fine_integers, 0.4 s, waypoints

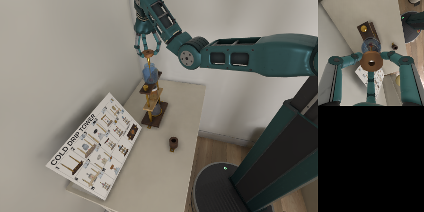R 368 -532 1161, 0 0 -100, -1 100 0, 52, tips 0 -32 152, 31 18 152, -30 17 152. Base. Camera 495 161 1474, -16 -70 -70, -96 28 -7
36806,-53166,116143,-196,31390,74,5180,0,-3242,15228,3057,1765,15201,-3021,1744,15225,0,0,0

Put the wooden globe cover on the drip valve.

36939,-53121,115414,-189,31382,50,3701,0,-2157,14917,1564,1069,14708,-1522,1045,14729,1,1,2
